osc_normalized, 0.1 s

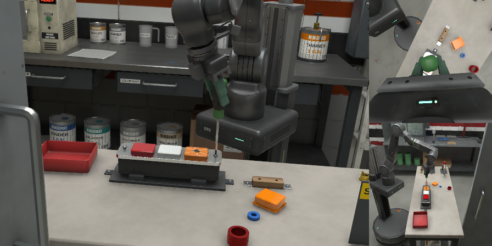R 464 153 232, -37 16 -92, 40 92 0, 32. Base. Camera 1318 695 546, -75 -56 -36, -62 79 5

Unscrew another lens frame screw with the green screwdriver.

[0.000, 0.000, 0.000, -0.004, 0.004, 0.011, 1.00, 0.000, 0.000, 0.000]
